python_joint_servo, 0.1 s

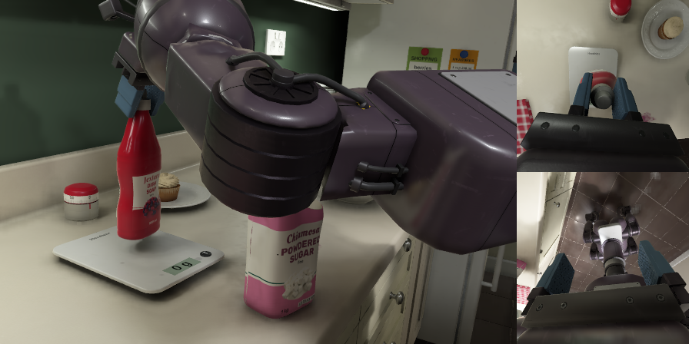R joints 116 46 -63 115 -66 97 -82, 459 6 299, 0 0 -100, 0 -100 0, 94. L joints -34 79 68 101 75 -86 -147, 405 729 245, 38 33 -86, 65 -76 0, 30. Torso joints 197. Camera -358 693 339, 95 -19 -25, -18 -98 6
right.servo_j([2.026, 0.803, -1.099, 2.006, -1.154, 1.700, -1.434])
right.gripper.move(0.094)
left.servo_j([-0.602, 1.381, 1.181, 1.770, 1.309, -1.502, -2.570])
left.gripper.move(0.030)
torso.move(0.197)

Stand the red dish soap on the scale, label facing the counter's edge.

right.servo_j([2.026, 0.805, -1.097, 2.008, -1.153, 1.700, -1.433])
left.servo_j([-0.596, 1.362, 1.185, 1.733, 1.350, -1.479, -2.728])
left.gripper.move(0.024)
